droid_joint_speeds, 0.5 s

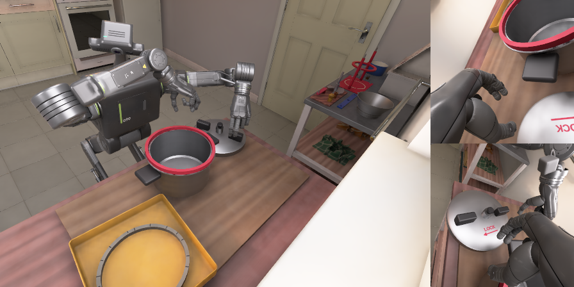R joints 134 19 -80 108 107 -69 38, 344 86 211, 0 -1 -100, 51 86 -1, 46, tips 15 16 124, 24 78 126, 6 77 126, -10 40 66, -22 39 59. L joints 107 53 -66 99 100 -81 0, 508 200 154, 0 0 -100, -65 76 0, 46, tips 15 -16 124, 24 -77 126, 7 -77 126, -10 -40 66, -22 -39 60. Torso joints 187. Base. Camera 957 -430 720, -49 58 -65, 71 70 9

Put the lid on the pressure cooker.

[-0.27, -0.34, 0.08, -0.27, 0.06, 0.09, -0.65, 0.52, 0.000, 0.000, 0.000, 0.000, 0.000, 0.000, 0.000, 0.000, 0.000, 0.000, 0.000, 0.000, 0.000, 0.000, 0.000, -0.19, 0.18, 0.14, -0.19, 0.38, -0.22, -0.94, 0.52, 0.000, 0.000, 0.000, 0.000, 0.000, 0.000, 0.000, 0.000, 0.000, 0.000, 0.000, 0.000, 0.000, 0.000, 0.000, 0.000, 0.000, 0.000, 0.000]
